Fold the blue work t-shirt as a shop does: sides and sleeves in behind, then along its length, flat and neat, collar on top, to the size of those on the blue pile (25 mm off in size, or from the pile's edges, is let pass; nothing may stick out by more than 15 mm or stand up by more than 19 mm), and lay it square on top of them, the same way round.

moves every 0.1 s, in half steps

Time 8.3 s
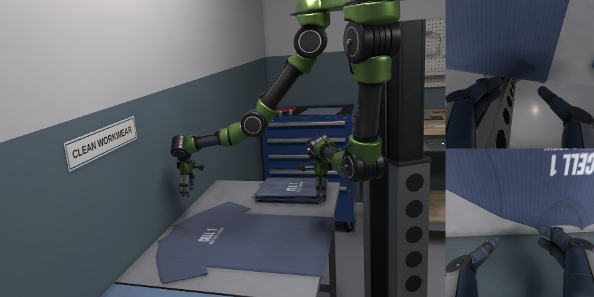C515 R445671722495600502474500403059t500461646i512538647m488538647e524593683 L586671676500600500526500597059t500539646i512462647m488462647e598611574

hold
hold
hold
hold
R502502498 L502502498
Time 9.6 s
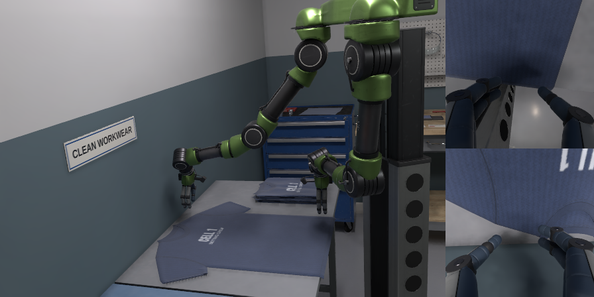C515 R445686722495600502474500403059t500461646i512538647m488538647e524605683 L586686676500600500526500597059t500539646i512462647m488462647e598624574

R504550498e498552502 L502552498e500554502
R502546498e498554500 L502546500e500554502
R502532498e500548500 L502532500e500548500
hold
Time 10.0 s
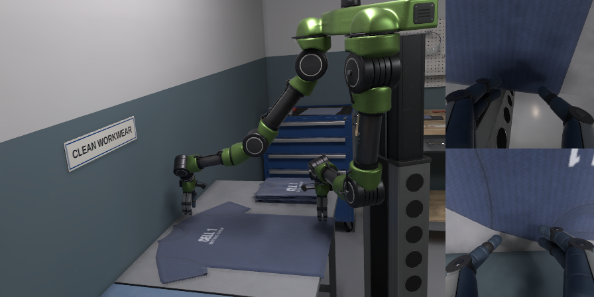C515 R445693722495600502474500403059t500461646i512538647m488538647e524613682 L586693676500600500526500597059t500539646i512462647m488462647e598632574

hold
hold
hold
R502502500 L502506498
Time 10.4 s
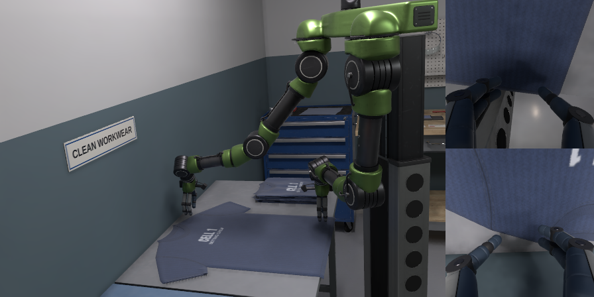C515 R445693722495600502474500403059t500461646i512538647m488538647e524615682 L586694676500600500526500597059t500539646i512462647m488462647e598634574

R502508500 L502510498
R502514498500502498500 L502516498
R502516498 L502518498
R502518496 L502522498
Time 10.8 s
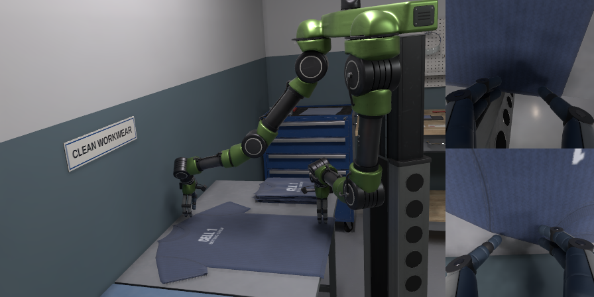C515 R445696722496600502473501404059t500461646i512538647m488538647e523614683 L586696676500600500526500597059t500539646i512462647m488462647e598634574

R502520496 L500524498500502500500
R502522496498500500500 L500524498
R502522498498502498500 L500524498
R502522498 L502522496
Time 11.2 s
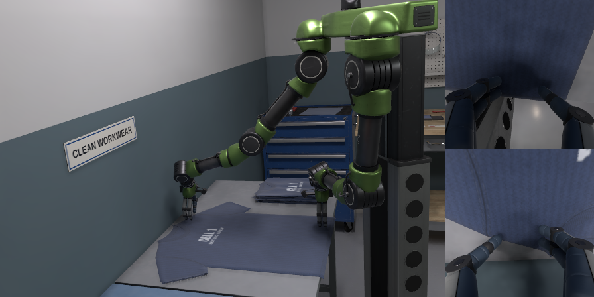C515 R445700721497600501473500404059t500461646i512538647m488538647e521612683 L586700676500600500527500596059t500539646i512462647m488462647e598634575

R500520498 L502522496
R502518498 L502520496500502500500
R502514498 L502516498
L502510498
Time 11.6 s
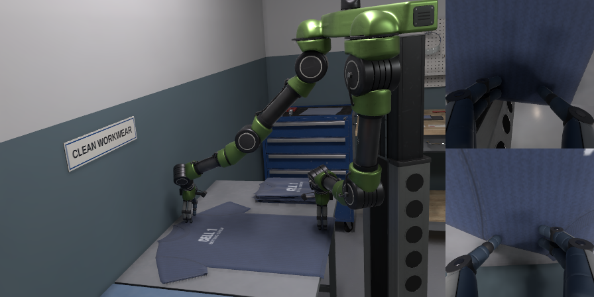C515 R445703721497600501472500404059t500461646i512538647m488538647e517609684 L586703675500600500528500596059t500539646i512462647m488462647e598634575

hold
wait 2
R502500498 L502504498
R502504498 L502506500
hold
